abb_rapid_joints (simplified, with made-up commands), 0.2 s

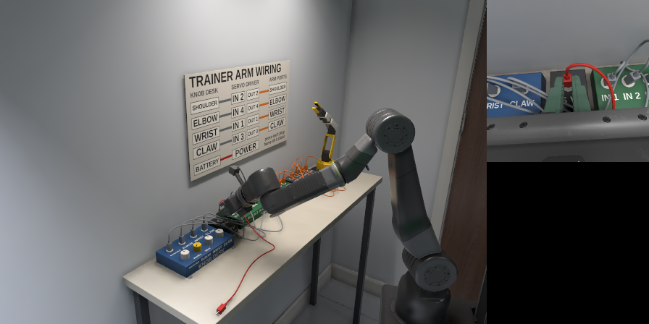R joints -17 28 89 -54 33 75, 687 55 886, 70 -24 -67, -31 -95 1, 11. Torso joints 221. Base. Camera 247 1079 1463, 32 -89 -34, -94 -33 -1
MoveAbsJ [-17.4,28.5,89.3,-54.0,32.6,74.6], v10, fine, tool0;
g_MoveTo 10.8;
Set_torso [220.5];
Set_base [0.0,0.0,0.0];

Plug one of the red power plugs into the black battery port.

MoveAbsJ [-17.3,28.9,90.1,-55.7,31.7,76.5], v40, fine, tool0;
g_MoveTo 0.0;
Set_base [0.0,-0.1,0.0];
